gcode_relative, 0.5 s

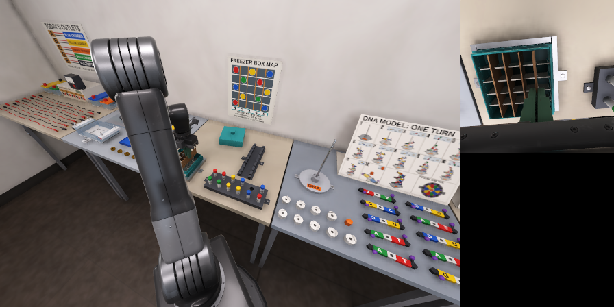R 542 -111 890, 0 0 -100, -76 -65 0, 1. Base. Camera -93 -36 1443, 67 -32 -67, -43 -90 0

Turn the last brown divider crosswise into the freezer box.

G91 G1 X0.2 Y0.4 Z-11.0 A0.0 B0.0 C0.0 S0.0
